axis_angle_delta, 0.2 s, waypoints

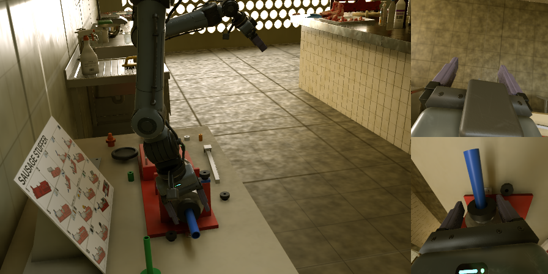R 23 -518 73, 29 11 -95, -96 0 -30, 74. L 466 275 347, 64 6 -77, -3 -99 -10, 94. Base. Camera -102 -1440 643, 17 91 -37, 98 -20 -4

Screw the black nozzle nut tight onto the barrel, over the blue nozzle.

right position: -0.3 -0.2 0.0; rotation: -0.04 -1.00 -0.03 16.9
left position: 0.0 0.0 0.0; rotation: 0.65 -0.45 0.61 0.1
base: 0.0 0.0 0.0
